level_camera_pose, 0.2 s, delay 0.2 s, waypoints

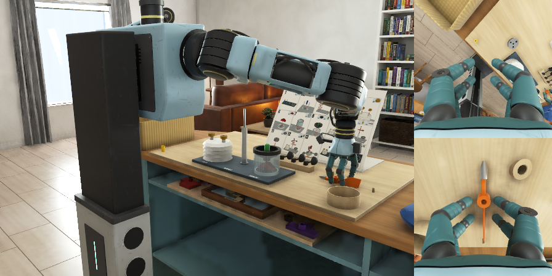R 411 402 1098, -1 100 0, 73 0 69, 34, tips 18 -25 131, 19 25 131, -19 25 131, -19 -24 131. L -154 102 1500, 0 100 0, 100 0 0, 27, tips 19 22 131, 19 -21 131, -19 -22 131, -19 22 131. Base. Camera 1292, 0 23 97, 100 2 0
R603601524499600500573500569034t500500500i500500500m500500500r500500500 L462526625500600500600500500027t500500500i500500500m500500500r500500500 B500500500

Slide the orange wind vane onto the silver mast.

R603600525500600500572500570035i500501500 L462526625500600500600500500028 B500500499
